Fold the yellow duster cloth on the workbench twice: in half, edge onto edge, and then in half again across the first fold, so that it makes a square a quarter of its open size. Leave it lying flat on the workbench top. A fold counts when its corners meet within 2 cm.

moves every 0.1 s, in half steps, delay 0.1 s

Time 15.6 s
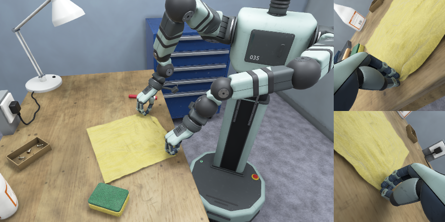C538 R482644433499600499414499449000t514536602i519547604m505546603r491536547e512535420 L509642378500600500594500535000t512467606i520457606m505457606r491466552e598570386

Rt500503499 Lt502483494r500500498
Rm500499500 Lr500500498
Lr500499498
Ri499498500 Lr500499498
Lr500499498
Lr500499498
Rm500499500
Lr500499499
Rt500503499i500498499
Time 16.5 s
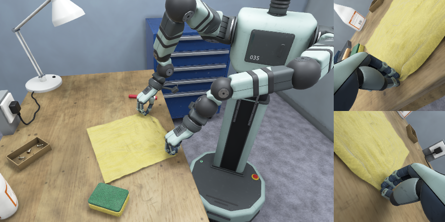C538 R482644433499600499414499449000t514537602i519546604m505545603r491536547e512535420 L509642378500600500594500535000t512467606i520457606m505456605r491464547e598570386

hold
R500496500502498500500 L502502498500498502500
R494480498500494502500m500499500 L502486496498498504500
R488462493498492504500 L500466494498498508500
R486450491498492504500i500498500 L498450496495496510500
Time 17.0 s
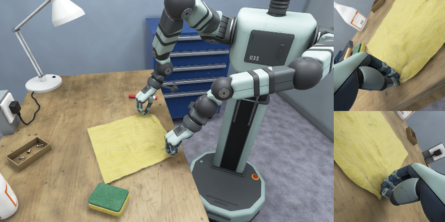C538 R480641432499600499415498447000t514538601i519546604m505545604r491536547e511533421 L509641377499600499593501536000t512467606i520458605m505456605r491464547e598570386

R486446491498490504500 L500446498495496512500
R486446491498490504500t499495503i500502502m500500502r501498509 L498446498495498512500
R488460493498492504500t499496503i500499501m500498502 L498460496498498508500
R494480498t499498502i500497501m500497501 L500482498
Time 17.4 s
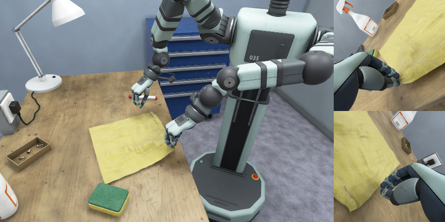C538 R477630430496600497420495441000t513535603i520547605m505545605r492534551e513522428 L508630376491599496592510538000t512467606i520458605m505457605r491464547e602564382

Rt500502501i500495500m500497500
Rt500502499i500499499m500498499
Rt501508497i499497498m499495498r500500499
Rt501512496i499495498m499494497r500500497 L504498502
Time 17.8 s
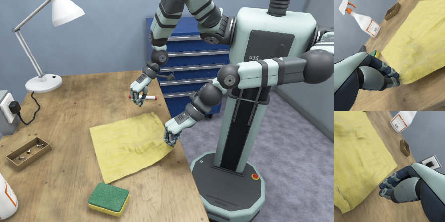C538 R476629429496600497420495440000t513535604i520543605m506543605r492534555e514520429 L507629376490599496592510538000t512467606i520458605m505457605r491464547e602563382

R504498502t501508498i499496499m500496498
R510504501502500498500t500503499i500500499m500500499r500500499
R520512499502502494500t500493500i500508500m500509500r500500501
R526518500504504494500t500485501i501513501m500516501r500500502
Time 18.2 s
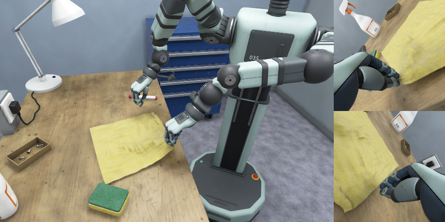C538 R477630429497600498420496440000t513536604i520544605m505543605r492534553e515520429 L507629376490599496592510538000t512467606i520458605m505457605r491464547e602563382

R526518500504504494500t500484501i500514501m500514501r500500502
R526518500502504496500i500509500m500509500
R526518502502506498500
R526518502502506498500
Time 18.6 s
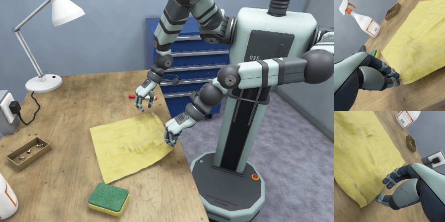C538 R483634429501600500418501443024t513521605i520558605m505558605r492534555e518523424 L507629376490599496592510538000t512467606i520458605m505457605r491464547e602563382

R526516500500506498500
R526516502500508500500
R522514501500508500500
R514508501
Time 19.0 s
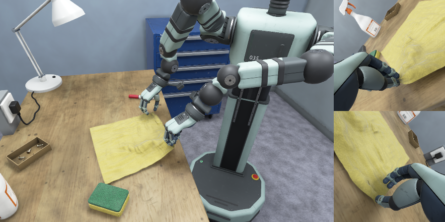C538 R488638429501600501415502447026t513520605i520559605m505559605r492534555e523528417 L507629376490599496592510538000t512467606i520458605m505457605r491464547e602563382

hold
hold
hold
R502498502
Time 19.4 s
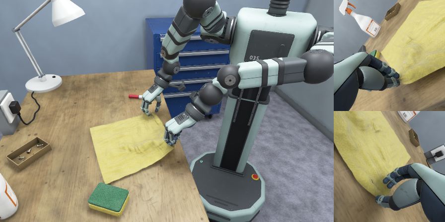C538 R489639429502600501414502448026t513520605i520559605m505559605r492534555e525530415 L507629376490599496592510538000t512467606i520458605m505457605r491464547e602563382

hold
R502508500498500502500
R498520500498502504500
R496524502
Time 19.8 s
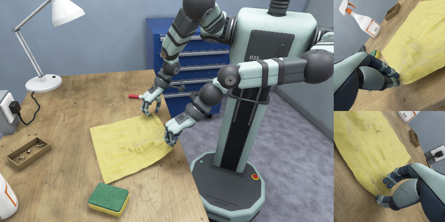C538 R489640429501600500414501449026t513520605i520559605m505559605r492534555e524531415 L507629376490599496592510538000t512467606i520458605m505457605r491464547e602563382

R500522500
R502514502
hold
hold
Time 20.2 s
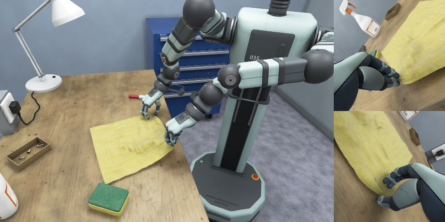C538 R488643429500600500414500449026t513520605i520559605m505558605r492534555e524536412 L508629376490599496592510538000t512467606i520458605m505457605r491464547e602563382

hold
Rm500501500
hold
Rt500502500i500499501m500500501
Rt500505500i500496500m500496500
Ri500495500
Rt500506500i500494500m500495500
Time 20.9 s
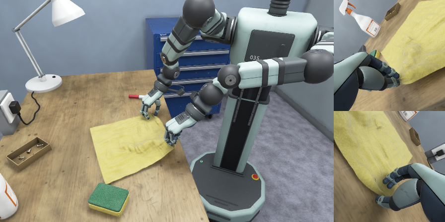C538 R488643429500600500414500449025t513520605i520558606m505558605r492534555e524536412 L508629376490599496592510538000t512467606i520458605m505457605r491464547e602563382

R502508502t500506500i500495500m500496500
Rt500506499i500495500m500496500
Rt500508499i500494500m500495500
Ri500494500m500495500
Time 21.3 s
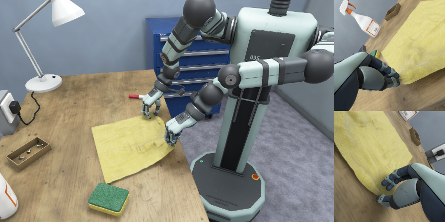C538 R488643429501600500414500449017t512522605i520552606m505552605r492534555e524536412 L508629376490599496592510538000t512467606i520458605m505457605r491464547e602563382

Ri500494500m500495500
Rt501507500i500494500m500495500
Ri500494499m500495500
Rt501507499i500493498m500495500
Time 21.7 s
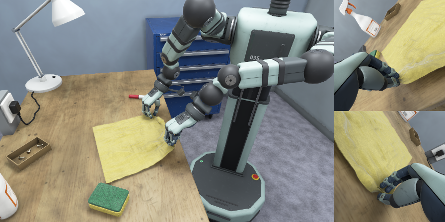C538 R488643428500600500414500449007t512526605i520545606m505546605r492534555e524536412 L508629376490599496592510538000t512467606i520458605m505457605r491464547e602563382

Rt500508499m500495500
Rt500508499m500495500
Rt500506499m500497499
Rt501510497i498497499m500497498
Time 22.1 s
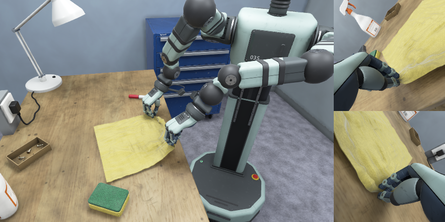C538 R488643429500600500414500449001t512528606i521540605m505542606r492534555e524536412 L508629376490599496592510538000t512467606i520458605m505457605r491464547e602563382

Rt501515495i497495498m499495497r500500498
Rt502518494i497493497m499493496
Rr500500497
hold
Rr500500498
Rr500500498
Rr500500498
Rr500500498
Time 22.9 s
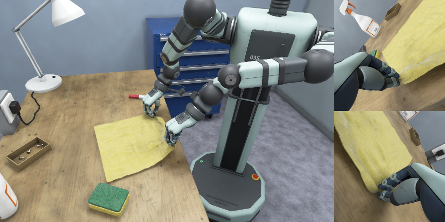C538 R488643429500600500414500449000t512528605i522540605m506541606r492534550e524536412 L508629376490599496592510538000t512467606i520458605m505457605r491464547e602563382

Rm498493497r500500498
Rr500501498
hold
hold
Rr499501499
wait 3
R500508504
R496498502500498500500 L498498502
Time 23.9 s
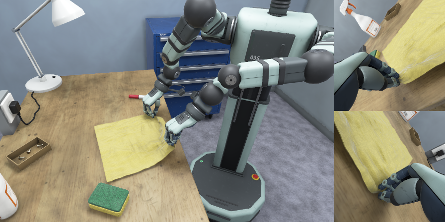C538 R488643428500600500414500449000t511528605i521540605m504541606r491536547e525536412 L508629376490599496592510538000t512467606i520458605m505457605r491464547e602563382

R492486500500494500500 L496498502498498502500
R488474495500492500500 L494496502498498506500
R490464495500492500500 L496494504498498508500
R490458493500490502500 L496494502495496510500
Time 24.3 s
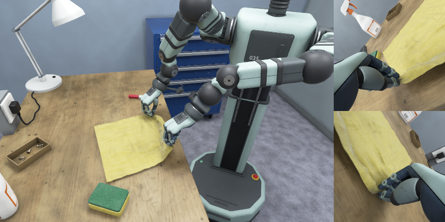C538 R486641428501600500416501446000t511529605i521539605m504542606r491536547e522532415 L506629376489599495591512539000t512467606i520458605m505457605r491464547e602563382

R488458491498488502500 L492494502493494512500
R483460489496490504500 L486496499493492514500
R481464491496490506500e499474522 L482496501493492514500
R488478495 L490498501495496510500
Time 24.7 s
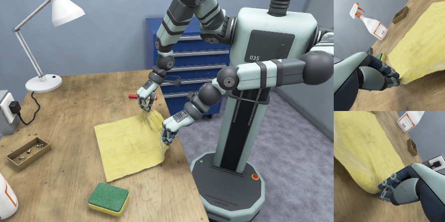C538 R483632425499600499420498440000t512529605i521539605m504542606r491536547e521522423 L503627375481598491588521542000t512467606i520458605m505457605r491464547e602564382

hold
hold
R504498502
hold
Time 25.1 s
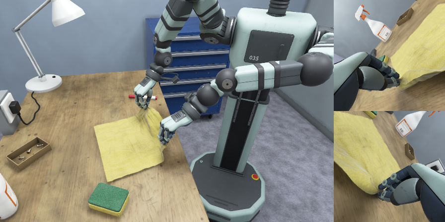C538 R481629424498600498422497438000t512529605i521539605m504542606r491536547e521520424 L502627375477597488586526543000t512467606i520458605m505457605r491464547e601565382

R502498502 L502498502
R496482498498494504500 L510480505500496500500
R491458489494488508500 L522456505498488502500
R487436483489484509500 L532436506498482502500
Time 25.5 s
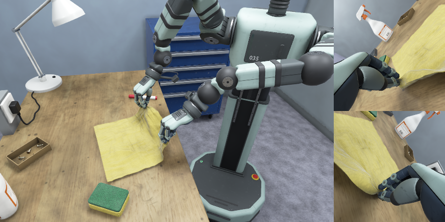C538 R480627423496600497424495435000t512529605i521539605m504542606r491536547e521519425 L503625375477597488585526545000t512467606i520458605m505457605r491464547e602564382

R485424481489482511500 L536424508498480502500
R481416479489480511500 L533416510498478504500e506464500
R481412475489478511500 L531414510498478504500
R484410473489478509500 L530412506498478502500
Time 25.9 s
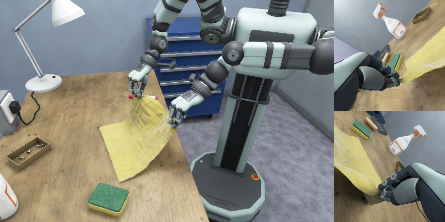C538 R476610418489599487434483426000t512529605i521539605m504542606r491536547e523508437 L509608377477596483577529557000t512467606i520458605m505457605r491464547e604555381

R484408473490478507500 L528408508498476500500
R483410477490480507500e529476526 L524412507498478500500
R485414479492482506500e526488504 L522418507498480502500e492432536
R487422479494484506500e520492499 L522426501500482502500e498424540
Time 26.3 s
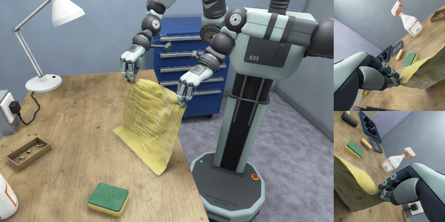C538 R471591412486597478448474419000t512529605i521539605m504542606r491536547e530501446 L514589378479595478566530569000t512467606i520458605m505457605r491464547e603545385

R489430481494484504500e512500495 L520432499500484500500e502430542
R491442485494486502500e506502496 L516442499500486500500e502444540
R493452490496490502500e502498504 L512452501498490500500e502456536
R496466494498494502500 L508468502498494500500e501472524
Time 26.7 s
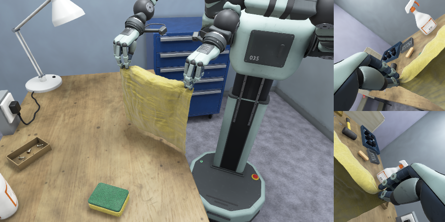C538 R468577408487595473458470414000t512529605i521539605m504542606r491536547e534500446 L518576378481595476557531576000t512467606i520458605m505457605r491464547e603529394

hold
L504498500
hold
hold
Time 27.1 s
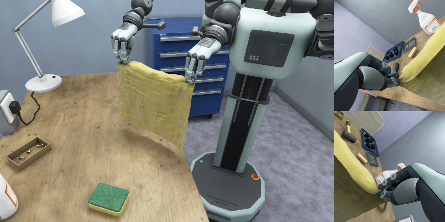C538 R468574407487595472460469414000t512529605i521539605m504542606r491536547e534499447 L518573378482595475556531576000t512467606i520458605m505457605r491464547e604526397

hold
hold
R504498504
hold
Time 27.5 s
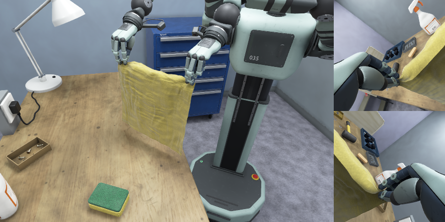C538 R468574407487595472459469414000t512529605i521539605m504542606r491536547e534499447 L518573378482595475556531576000t512467606i520458605m505457605r491464547e604526397

hold
hold
hold
hold
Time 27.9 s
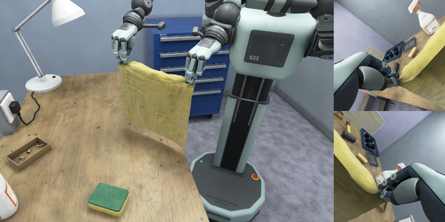C538 R468574407487595472459469414000t512529605i521539605m504542606r491536547e534499447 L518573378482595475556531576000t512467606i520458605m505457605r491464547e604526397

hold
hold
R498512494498500502500 L500510492
R495524484496500502500 L495520482498500502500e496508496
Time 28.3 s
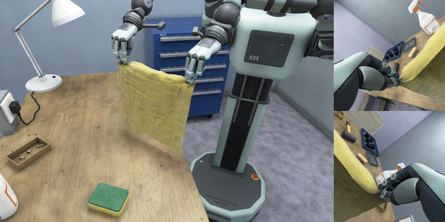C538 R468575407487595472460469414000t512529605i521539605m504542606r491536547e534499447 L518573378481595475556531576000t512467606i520458605m505457605r491464547e604526397

R489532475496500502500 L490526473496500504500
R486532471496500502500 L488528471496500504500
R484528465492500504500 L486528467494502506500
R482526461490500505500 L484526463492506508500
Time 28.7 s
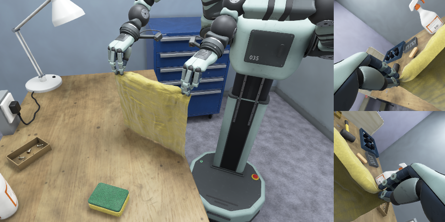C538 R465582401486594469460466415000t512529605i521539605m504542606r491536547e529502443 L515579371479594472556534575000t512467606i520458605m505457605r491464547e603528395

R478524459490500505500 L481524457490508507500
R477526455488500505500 L477526453490512507500
R475532454488500507500 L475534452489514509500
R475538454488500507500 L477540455491514510500
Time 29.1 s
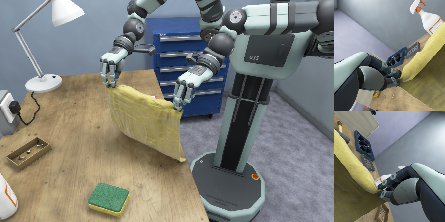C538 R459588391482590461461457418000t512529605i522539605m504542606r491536547e521508439 L509585361472590467559543568000t512467606i520458605m505457605r491464547e603533391

R477542455490500505500 L479546455491514510500
R478548459490500505500 L479550457491514510500
R480556463492500506500 L482556463494512508500
R484562469492500504500 L484562469496510506500
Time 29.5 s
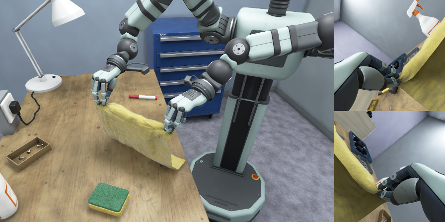C538 R453598381478586454463449422000t512530605i522539605m504542606r491536547e512517435 L503596351463586465562551559000t512467606i520458605m505457605r491464547e604541386

R487562475494500502500e467562474 L487564475496508504500
R491560481496500502500 L491562481496508504500
R497552486m500492496 L497554488
R498544492498500502500 L500546492500504502500e492550494
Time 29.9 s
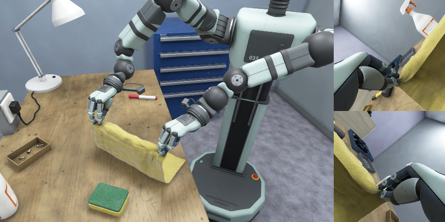C538 R450612376477584451464446424000t512530605i522539605m504542606r491536547e504530430 L500610346459584465564554554000t512467606i520458605m505457605r491464547e601552384

R500526498 L500526498500502502500e498534498
Le498518500
hold
hold
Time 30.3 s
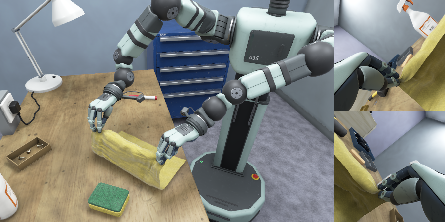C538 R449617375477584451464445424000t512530605i522539605m504542606r491536547e502535428 L499615345458584465564555554000t512467606i520458605m505457605r491464547e601558383

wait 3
R502496500
R504496500
R504496500
hold
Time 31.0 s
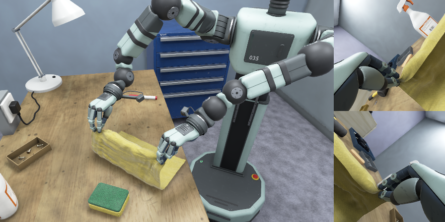C538 R449617375477584451464445424000t512530605i522539605m504542606r491536547e502535428 L499615345458584465564555554000t512467606i520458605m505457605r491464547e601558383

hold
R515502523512500495500 L517506523509494490500
R527508544525500489500 L531514546517488481500
R533518556531500486500 L539524560521486477500
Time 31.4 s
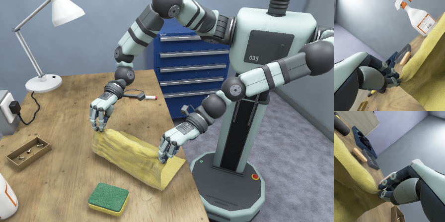C538 R451618378479587456463451421000t512530605i522539605m504542606r491536547e503534428 L501617348463587468565549558000t512467606i520458605m505457605r491464547e601557383

R533532558533500484500 L537538560523484475500
R531548552535500484500 L533552554525484475500
R526560542535500484500 L529560546525486475500
R520562531529500486500 L522560535521488479500e477540521
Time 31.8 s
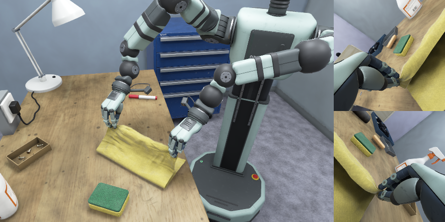C538 R458626390490597479459477412000t512529605i522540605m504541606r491536547e507530426 L509626361482597481565526572000t512467606i520458605m505457605r491464547e598557386

R517556523523500489500 L517554525519488483500e481558515
R511544517518500493500 L513544517515492489500e492558508
R507534510512500495500 L511536511508494492500e496554508
R506518504506500498500 L508520504e498536506
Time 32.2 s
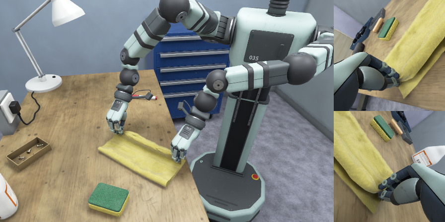C538 R461638395498600495457495410000t512529605i522540605m504541606r491536547e508535422 L512638366494600493561509579000t512467606i520458605m505457605r491464547e595567389

L506506504502500498500
hold
hold
R502496502t502516495i497495498m500493496 Lm500507497
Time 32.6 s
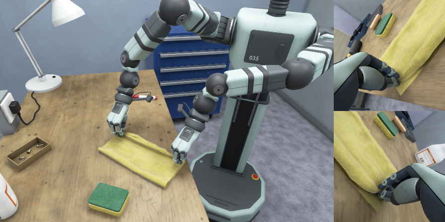C538 R461640395498600497457497410000t512529605i522540605m504541606r491536547e508537421 L513639366496600495561507579000t512467606i520458605m505457605r491464547e595572389

R504496504t502510497i498500500m501499498r500500501 L504496502t502491496i500502499m500502498r500501502
R504496504t501499499i499510501m501509499r501499504 Lt501503499i501491501m500492500r500501504
R504494504t501491499i499516500m500517499r501498508 L504496502t500512499i501485501m499486500r500503506
Rt500488499i500516500m500516499 L504494504t500514499i500485499m500485500r500502506
R504492502t500491500i499511500m500510500 L506492504t500511500i499491499m500491500r500501505
